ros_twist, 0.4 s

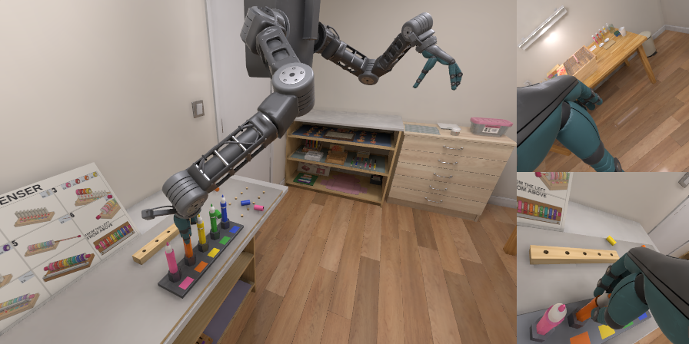R 75 -664 124, 0 -1 -100, -84 55 -1, 13, tips 15 32 124, 24 60 125, 6 60 125, -10 43 56. L 543 168 477, 0 0 -100, -100 0 0, 96, tips 15 12 123, 21 -106 124, 4 -106 125, -13 -107 122. Base. Camera 548 -961 570, -53 73 -43, 81 58 -1

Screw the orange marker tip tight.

right_twist: {linear: {x: 0.004, y: 0.005, z: 0.000}, angular: {x: 0.01, y: 0.01, z: -1.96}}
right_gripper: {position: 0.000}
right_thumb: {thumb_x: 0.000, thumb_y: 0.000, thumb_z: 0.000}
right_index: {index_x: 0.000, index_y: 0.000, index_z: 0.000}
right_middle: {middle_x: 0.000, middle_y: 0.000, middle_z: 0.000}
right_ring: {ring_x: 0.000, ring_y: 0.000, ring_z: 0.000}
left_twist: {linear: {x: 0.000, y: 0.000, z: 0.000}, angular: {x: 0.00, y: 0.00, z: 0.00}}
left_gripper: {position: 0.096}
left_thumb: {thumb_x: 0.000, thumb_y: 0.000, thumb_z: 0.000}
left_index: {index_x: 0.000, index_y: 0.000, index_z: 0.000}
left_middle: {middle_x: 0.000, middle_y: 0.000, middle_z: 0.000}
left_ring: {ring_x: 0.000, ring_y: 0.000, ring_z: 0.000}
cmd_vel: {linear: {x: 0.000, y: 0.000}, angular: {z: 0.000}}
